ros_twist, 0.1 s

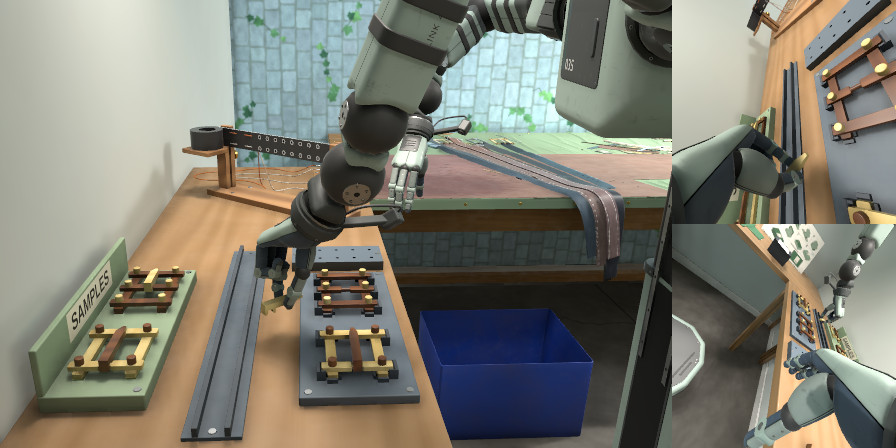R 328 -208 68, -1 0 -100, 36 93 -1, 81, tips 13 -10 103, 18 89 104, 3 90 105, -11 90 102. L 526 179 58, 15 15 -98, -71 71 0, 2, tips 13 -27 105, 14 -46 105, 6 -37 58, -8 -34 52. Base. Camera 440 859 399, 3 -94 -34, -100 -3 1

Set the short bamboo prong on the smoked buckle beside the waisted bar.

right_twist: {linear: {x: 0.000, y: 0.000, z: 0.000}, angular: {x: 0.00, y: 0.00, z: 0.00}}
right_gripper: {position: 0.081}
right_thumb: {thumb_x: 0.000, thumb_y: 0.000, thumb_z: 0.000}
right_index: {index_x: 0.000, index_y: 0.000, index_z: 0.000}
right_middle: {middle_x: 0.000, middle_y: 0.000, middle_z: 0.000}
right_ring: {ring_x: 0.000, ring_y: 0.000, ring_z: 0.000}
left_twist: {linear: {x: -0.062, y: -0.096, z: -0.006}, angular: {x: 0.00, y: 0.01, z: 0.69}}
left_gripper: {position: 0.000}
left_thumb: {thumb_x: 0.000, thumb_y: 0.000, thumb_z: 0.000}
left_index: {index_x: 0.000, index_y: 0.000, index_z: 0.000}
left_middle: {middle_x: 0.000, middle_y: 0.000, middle_z: 0.000}
left_ring: {ring_x: 0.000, ring_y: 0.000, ring_z: 0.000}
cmd_vel: {linear: {x: 0.000, y: 0.000}, angular: {z: 0.00}}
